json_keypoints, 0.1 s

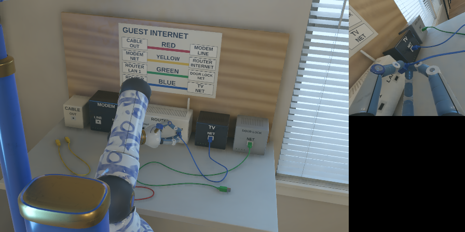R 664 -75 83, 55 -82 -14, -40 -11 -91, 6, tips 0 -15 146, 7 7 144, -3 8 143. Base. Camera -609 -237 848, 87 12 -47, 16 -99 4
{"arm": {"points": [597.6, 23.6, 100.0, 669.3, -73.4, 95.1, 658.8, -76.4, 71.1], "thumb": [0.0, -15.3, 146.3], "index": [7.2, 6.8, 143.9], "middle": [-3.5, 7.5, 143.2]}, "base": [0.0, 0.0, 0.000]}

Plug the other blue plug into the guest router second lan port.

{"arm": {"points": [601.3, 25.7, 96.7, 671.6, -72.1, 90.6, 662.2, -74.7, 69.1], "thumb": [0.0, 4.9, 135.2], "index": [-9.9, -5.3, 130.8], "middle": [11.7, -6.5, 130.2]}}
